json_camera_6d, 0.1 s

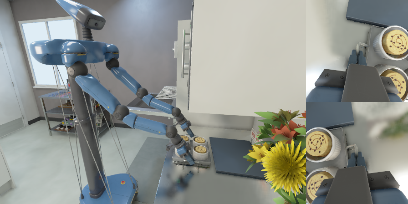R 232 354 912, 57 81 11, -23 29 -93, 8. L 306 260 1203, 57 81 10, -25 29 -92, 8. Base. Camera 663, -2 -95 -30
{"right": {"position": [0.232, 0.354, 0.912], "rotation": [0.788, -0.507, -0.350, -0.227, 0.289, -0.930], "gripper": 0.008}, "left": {"position": [0.306, 0.260, 1.203], "rotation": [0.783, -0.503, -0.366, -0.245, 0.291, -0.925], "gripper": 0.008}, "base": [0.000, 0.000, 0.000]}

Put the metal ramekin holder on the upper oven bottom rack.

{"right": {"position": [0.230, 0.348, 0.911], "rotation": [0.786, -0.506, -0.355, -0.233, 0.289, -0.928], "gripper": 0.000}, "left": {"position": [0.304, 0.253, 1.203], "rotation": [0.784, -0.504, -0.363, -0.241, 0.291, -0.926], "gripper": 0.000}, "base": [0.000, 0.000, 0.000]}
